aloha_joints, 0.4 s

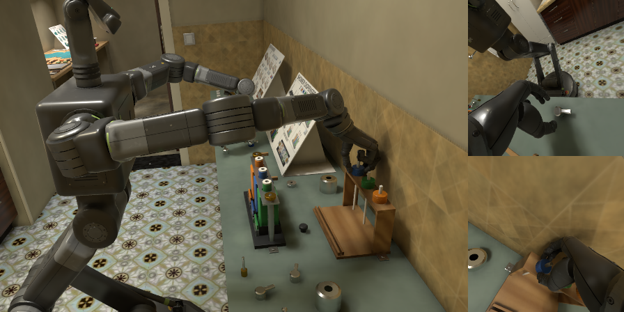R joints 103 11 -112 53 -97 53 -131, 699 -81 973, 0 0 -100, 100 0 0, 26, tips 15 26 124, 23 67 125, 6 68 125, -10 40 59, -21 40 53. L joints 96 67 -111 83 121 -97 -132, 362 410 878, 0 0 -100, 82 57 0, 46, tips 15 -17 124, 24 -77 126, 6 -77 125, -10 -40 66, -21 -39 60. Torso joints 284. Base. Camera 315 -964 1470, 5 90 -43, 99 -8 -7
[1.672, 1.162, -1.930, 1.457, 2.118, -1.692, -2.301, 0.48, 0.015, -0.017, 0.124, 0.024, -0.077, 0.126, 0.006, -0.077, 0.125, -0.010, -0.040, 0.066, -0.021, -0.039, 0.060, 1.795, 0.192, -1.960, 0.919, -1.692, 0.924, -2.284, 0.28, 0.015, 0.026, 0.124, 0.023, 0.067, 0.125, 0.006, 0.068, 0.125, -0.010, 0.040, 0.059, -0.021, 0.040, 0.053, 0.284, 0.000, 0.000, 0.000]

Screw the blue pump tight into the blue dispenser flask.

[1.672, 1.162, -1.931, 1.457, 2.118, -1.692, -2.301, 0.48, 0.015, -0.016, 0.125, 0.024, -0.077, 0.126, 0.006, -0.077, 0.125, -0.010, -0.040, 0.066, -0.022, -0.039, 0.059, 1.867, 0.189, -1.915, 0.896, -1.639, 1.006, -2.349, 0.12, 0.016, 0.037, 0.122, 0.023, 0.062, 0.124, 0.006, 0.062, 0.123, -0.010, 0.041, 0.056, -0.021, 0.041, 0.052, 0.284, 0.000, 0.000, 0.000]
